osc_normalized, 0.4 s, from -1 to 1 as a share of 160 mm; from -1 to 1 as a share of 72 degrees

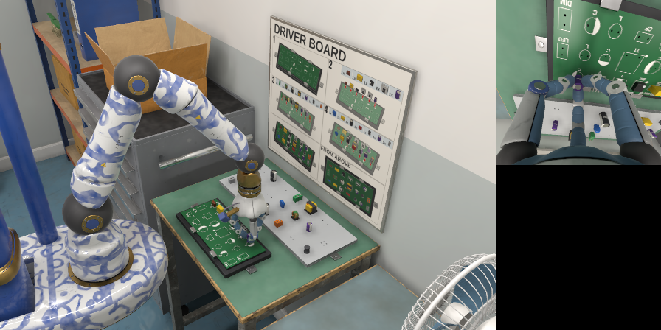R 450 -43 43, 1 1 -100, 16 99 1, 12, tips 0 -14 146, 12 7 146, -12 6 147. Base. Camera 92 -901 879, 32 77 -55, 92 -38 -1

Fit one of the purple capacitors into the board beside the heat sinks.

[0.007, -0.003, -0.033, 0.000, 0.000, 0.029, 1.00, 0.000, 0.000, 0.000, 0.000, 0.000, 0.000, 0.000, 0.000, 0.000, 0.000, 0.000, 0.000]
